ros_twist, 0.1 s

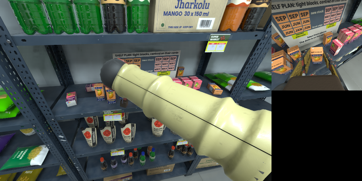R 537 81 112, 72 -36 -59, -44 -90 1, 45. Base. Head -10 32. Camera 62 176 397, 83 -15 -53, -17 -98 0

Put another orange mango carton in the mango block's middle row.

twist: {linear: {x: -0.045, y: 0.195, z: -0.007}, angular: {x: -0.03, y: 0.02, z: 0.44}}
gripper: {position: 0.036}
cmd_vel: {linear: {x: 0.000, y: 0.000}, angular: {z: 0.00}}
head: {pan: 0.00, tilt: 0.00}
